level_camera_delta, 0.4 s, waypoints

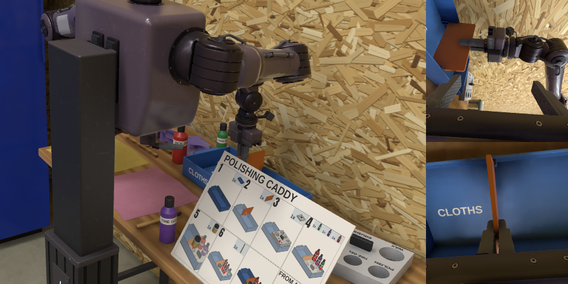R 153 745 1613, 0 100 0, 59 0 -81, 5. L -45 641 1594, 100 0 -5, 0 -100 0, 110. Base. Camera 846, 3 39 92, 100 -8 0

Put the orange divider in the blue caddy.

R501510500500500500496 L500500500
